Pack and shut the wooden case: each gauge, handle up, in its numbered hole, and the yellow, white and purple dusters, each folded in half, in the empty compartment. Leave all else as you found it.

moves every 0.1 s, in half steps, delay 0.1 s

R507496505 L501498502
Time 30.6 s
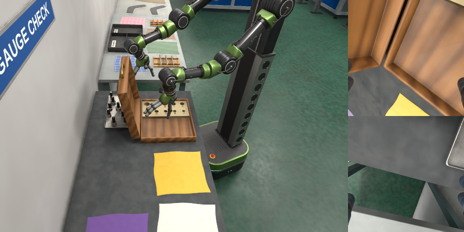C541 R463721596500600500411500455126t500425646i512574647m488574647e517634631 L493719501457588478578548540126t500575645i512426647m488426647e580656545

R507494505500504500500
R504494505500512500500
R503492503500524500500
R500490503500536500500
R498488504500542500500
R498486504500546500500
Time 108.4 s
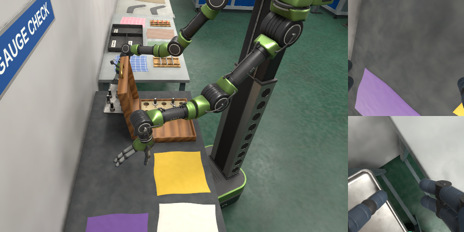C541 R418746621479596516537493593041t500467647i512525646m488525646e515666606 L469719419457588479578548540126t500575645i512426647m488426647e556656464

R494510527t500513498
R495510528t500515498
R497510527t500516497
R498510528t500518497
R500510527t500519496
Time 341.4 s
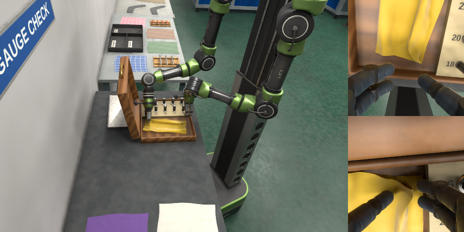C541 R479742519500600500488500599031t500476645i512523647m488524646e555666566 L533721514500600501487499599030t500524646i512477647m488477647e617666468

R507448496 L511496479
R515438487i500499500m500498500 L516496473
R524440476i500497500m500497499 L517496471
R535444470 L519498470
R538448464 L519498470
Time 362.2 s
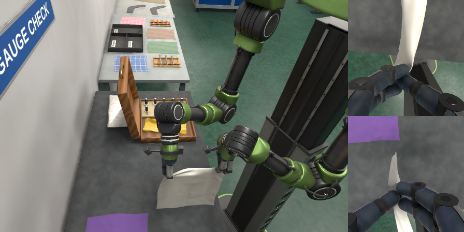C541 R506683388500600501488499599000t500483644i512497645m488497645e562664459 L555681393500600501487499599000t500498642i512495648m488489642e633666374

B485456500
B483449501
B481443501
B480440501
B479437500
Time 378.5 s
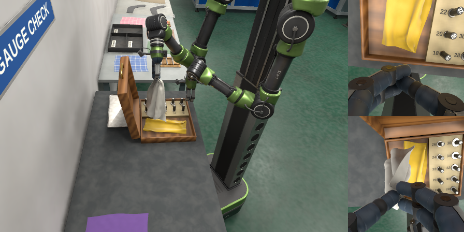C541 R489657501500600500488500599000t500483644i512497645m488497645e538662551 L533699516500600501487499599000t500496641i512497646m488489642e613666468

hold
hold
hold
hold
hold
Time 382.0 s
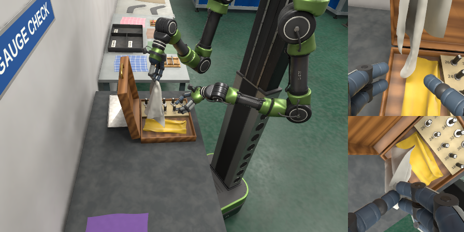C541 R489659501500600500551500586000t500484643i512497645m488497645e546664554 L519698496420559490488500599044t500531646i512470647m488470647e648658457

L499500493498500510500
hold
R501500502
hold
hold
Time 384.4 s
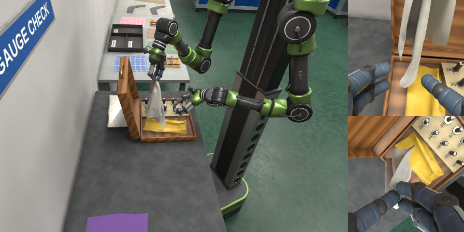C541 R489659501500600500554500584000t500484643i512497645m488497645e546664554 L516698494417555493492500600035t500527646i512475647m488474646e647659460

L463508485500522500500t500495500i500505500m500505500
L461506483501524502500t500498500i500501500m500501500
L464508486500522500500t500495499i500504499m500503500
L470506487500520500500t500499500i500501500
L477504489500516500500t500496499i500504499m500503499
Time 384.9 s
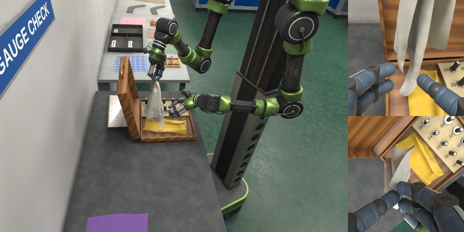C541 R489659501500600500554500584000t500484643i512497645m488497645e546664554 L508700491416554507509500600024t500521645i512480646m488479646e639662468

L484502490500512500500t500501500i500499500m500501500
Li500499500
hold
hold
L501498502
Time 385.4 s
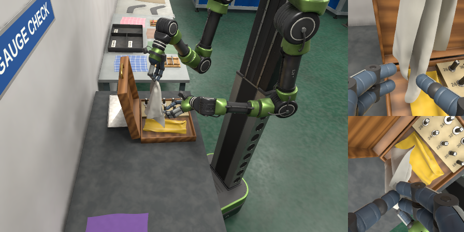C541 R489659501500600500554500584000t500484643i512497645m488497645e546664554 L506701490417554512514500599025t500521645i512480646m488480646e636663469

hold
hold
L496502501
L491504502
L483508502
L479510503
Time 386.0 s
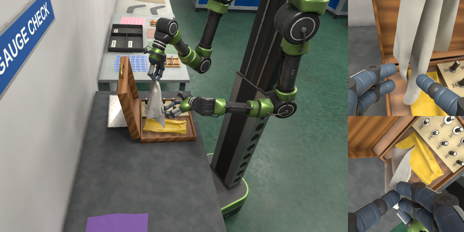C541 R489659501500600500554500584000t500484643i512497645m488497645e546664554 L504701490417555512514500599025t500521645i512480646m488480646e634663469

L474512501
L474512501
L475514498
L475514498
L477514499
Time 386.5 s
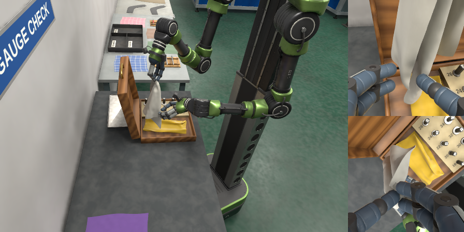C541 R489659501500600500554500584000t500484643i512497645m488497645e546664554 L498704490417554512514500599025t500521645i512480646m488480646e628665469

L480512499
L486508499
L490506498
L494502500
hold
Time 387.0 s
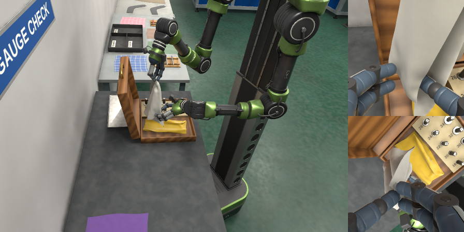C541 R489659501500600500554500584000t500484643i512497645m488497645e546664554 L494706489417555512514500599025t500521645i512480646m488480646e624665469

hold
hold
hold
hold
hold
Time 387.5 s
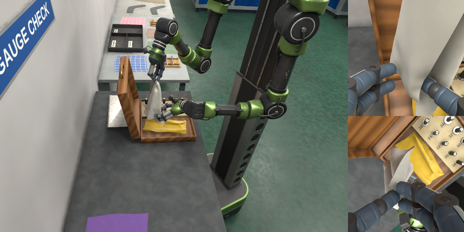C541 R489659501500600500554500584000t500484643i512497645m488497645e546664554 L494707489417555512514500599025t500521645i512480646m488480646e624665469

hold
hold
hold
hold
hold
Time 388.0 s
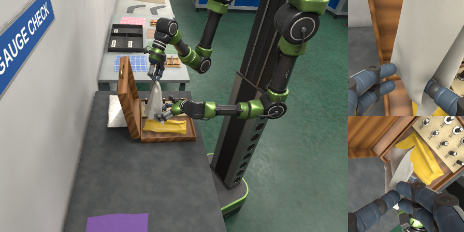C541 R489659501500600500554500584000t500484643i512497645m488497645e546664554 L494707489417555512514500599025t500521645i512480646m488480646e624665469

hold
hold
hold
hold
hold
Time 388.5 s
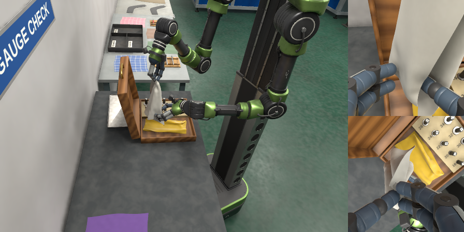C541 R489659501500600500554500584000t500484643i512497645m488497645e546664554 L494707489417555512514500599025t500521645i512480646m488480646e624665469

hold
hold
hold
hold
hold
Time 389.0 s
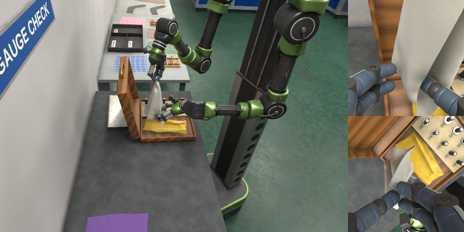C541 R489659501500600500554500584000t500484643i512497645m488497645e546664554 L494707489417555512514500599025t500521645i512480646m488480646e624665469

hold
hold
hold
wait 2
Lt500499500i500501500m500501500
Lt500496500i500504500m500505500
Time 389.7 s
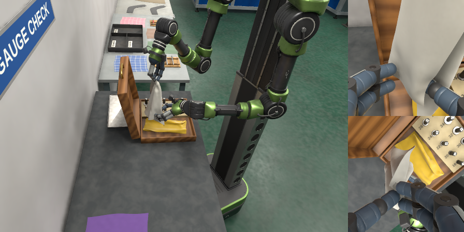C541 R489659501500600500554500584000t500484643i512497645m488497645e546664554 L494707489417555512514500599025t500521645i512480646m488480646e624665469

hold
Lt500496500i500505500m500505500
Lt500496500i500505500m500505500
Lt500496500i500505500m500505500
Lt500496500i500505500m500505500
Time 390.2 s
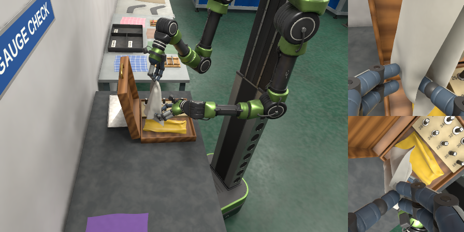C541 R489659501500600500554500584000t500484643i512497645m488497645e546664554 L494707489417555512514500599013t500516645i512486646m488486647e624665469

Lt500496500i500505500m500505500
Lt500496500i500505500m500505500
Lt500496500i500505500m500505500
Lt500496500i500505500m500505500
Lt500496500i500505500m500505500
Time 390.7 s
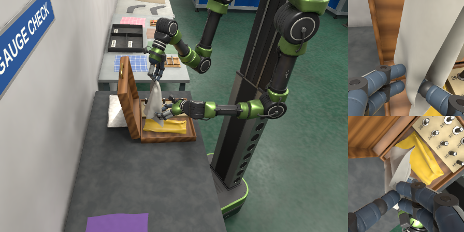C541 R489659501500600500554500584000t500484643i512497645m488497645e546664554 L494707489417555512514500599000t500510645i512493647m488493647e624665469

Lt500496500i500505500m500505500
Lt500495500i500505500m500505500
hold
Lt500496498i500504498m500505498
Lt500487494i500511495m500512495
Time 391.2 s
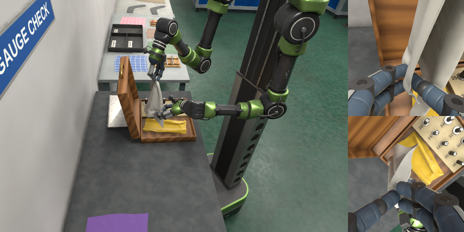C541 R489659501500600500554500584000t500484643i512497645m488497645e546664554 L494707489417555512514500599000t500509647i512496648m488495648e624665469

Lt500480489i500517492m500518491
Lt500476487i500519490m500520489
hold
hold
hold
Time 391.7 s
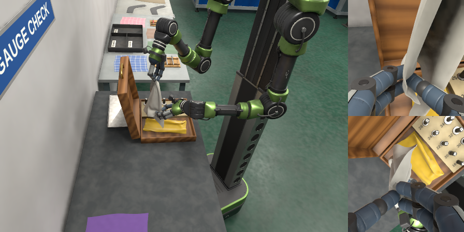C541 R489659501500600500554500584000t500484643i512497645m488497645e546664554 L494707489417555512514500599000t500508646i512498647m488497648e624665469

hold
hold
L502498499
hold
hold
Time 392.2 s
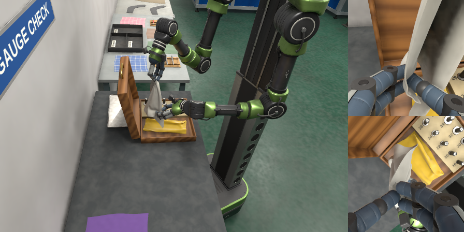C541 R489659501500600500554500584000t500484643i512497645m488497645e546664554 L494707489417555512514500599000t500507646i512498647m488497648e624665469

hold
hold
hold
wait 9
L504500502
R501500502500498500500 L508500503500500497500
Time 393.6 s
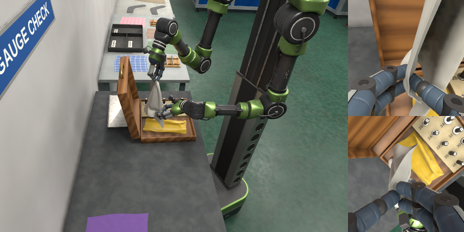C541 R489659501500600500554500584000t500484643i512497645m488497645e546664554 L494706489417555512514500599000t500507646i512498647m488497648e624665469

R501500502500496500500 L515498505500500494500
R501498502500494500500 L522496507501498492500
R501498502500492500500 L529494509501496489500
R501498502500492500500 L533492511499496487500
R500498503500490500500 L536492511500496484500
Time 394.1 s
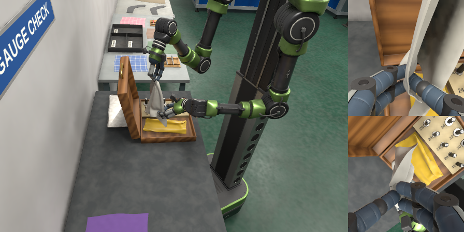C541 R489659501500600500550500587000t500484643i512497645m488497645e546664554 L499706491421560510512499599000t500507646i512498647m488497648e627665468

R500498503500488500500 L537490512500496484500
R500498503500488500500 L539486514500496484500
R500500503500488500500 L543484516500496482500
R500498503500486500500 L544482514500496482500
R501498502500486500500 L546478516501496480500
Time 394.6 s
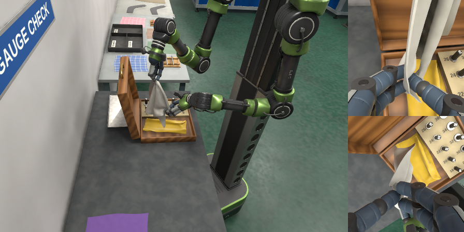C541 R489659502501600500542500591000t500483643i512497645m488497645e545664554 L507703493429569508509498600000t500507646i512498647m488497648e632664467

R501498502498486501500 L549476516500496479500
R500498503498486501500 L549470516500496479500
R500500503500484500500 L546468516499494477500
R500498503500484500500 L546464516499494477500
R500500503500484500500 L544462517500494476500
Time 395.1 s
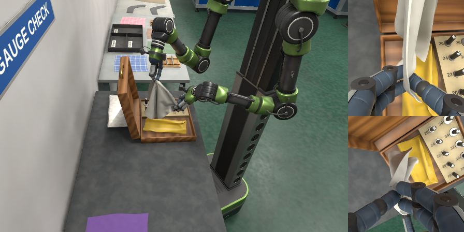C541 R488659502500600500532500595000t500484643i512497645m488497645e544664554 L517698497440580505505497600000t500507646i512498647m488497648e635663466

R500500503500484500500 L543460516500494476500
R500504503500484500500 L541462517500494476500
R500512503500482500500 L539466517500494476500
R500520503500482500500 L536472516500494476500
R500528503500484500500 L533478516500494476500
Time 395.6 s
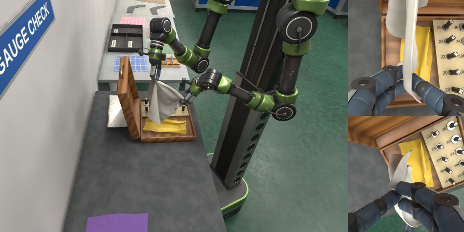C541 R488661502500600500519500598000t500484643i512497644m488496645e544664555 L526690500455589503500496600000t500507646i512498647m488497648e633664464

R500536503500484500500 L530482516500496476500
R500542503500484500500 L527488513500496476500
R500544503500484500500 L525490513500496476500
R500546503500484500500 L520492514499494477500
R500544503498484501500 L518492514499494477500
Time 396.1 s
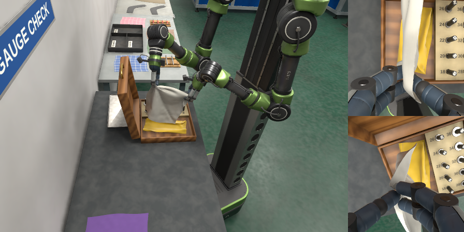C541 R487669503501600500509500600000t500484643i512496644m488496645e547664557 L532688502470595502496496600000t500507646i512498647m488497648e629664464

R500544503498486501500 L513490512500494479500
R500540503498486501500 L512488511500496479500
R501536502500486500500 L509486511501496480500
R501530502500486500500 L508484509500496482500
R501524502500488500500 L505480509501496483500
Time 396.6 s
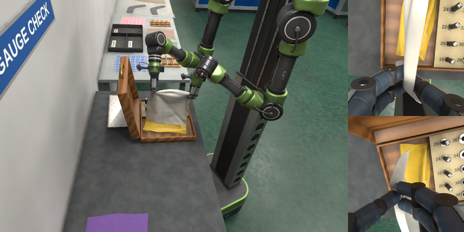C541 R487679503500600500497500600000t500484643i512496644m488496645e550665559 L534686505486599501491498600000t500507646i512498647m488497648e620666466

R501520502500490500500 L504478507500496484500
R501514502500490500500 L501476507500496484500
R501510502500490500500 L500474506498496486500
R501506502500492500500 L500474506499498487500
R498502501500494500500 L500476506499498490500
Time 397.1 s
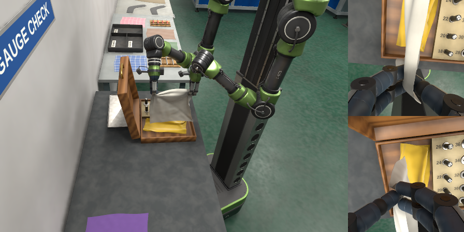C541 R486682503501600500489500599000t500484643i512496644m488496645e551665560 L534681506497600501489499599000t500507646i512498647m488497648e611666469

L500484503
hold
R503500500
hold
hold
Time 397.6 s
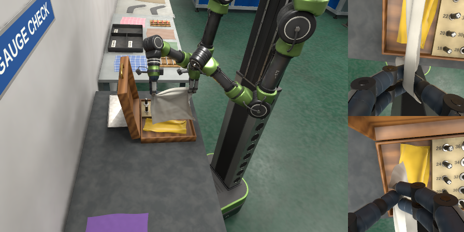C541 R486682503501600500488500599000t500484643i512496644m488496645e550665560 L534679507500600501488499599000t500507646i512498647m488497648e609666469

hold
hold
hold
hold
R503498500
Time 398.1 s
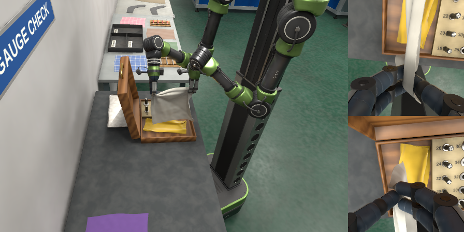C541 R486682503501600500488500599000t500484643i512496644m488496645e550665560 L534679507500600501488499599000t500507646i512498647m488497648e609666469

hold
hold
hold
hold
hold
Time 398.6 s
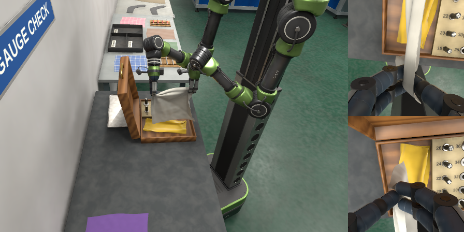C541 R486682503501600500488500599000t500484643i512496644m488496645e550665560 L534679507500600501488499599000t500507646i512498647m488497648e609666469

hold
hold
hold
R501500502 L503502503500500497500
L503508503502500496500
R501504504 L501514504502500490500
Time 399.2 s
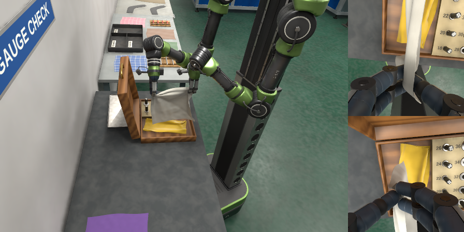C541 R486682503501600500488500599000t500484643i512496644m488496645e550665560 L534679507501600501488499599000t500507646i512498647m488497648e608666469

R500504506 L500518506502500487500
R498506507 L498520507501500486500
R498504507 L498522507501500486500
R500504506 L498522507501500486500
R500504506 L500524506502500487500
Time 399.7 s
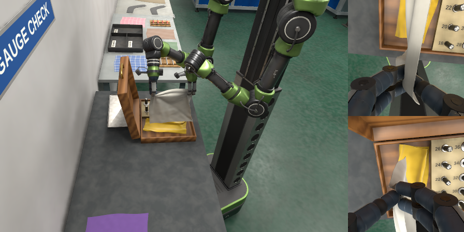C541 R485684505501600500488500599000t500484643i512496644m488496645e551665560 L534684508511599502488499599000t500507646i512498647m488497648e605666470

R500504506 L499522508502500487500
R500504506 L499522508502500487500
R500504506 L498520507502500487500
R500504506 L500520506502500487500
L501514504502500490500
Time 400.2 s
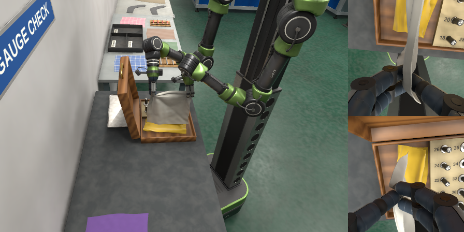C541 R485685506501600500488500599000t500484643i512496644m488496645e551665561 L533689510521598503488499599000t500507646i512498647m488497648e602665471

R500502503 L500510503500500494500
L501504502500500497500
hold
L503500500
hold
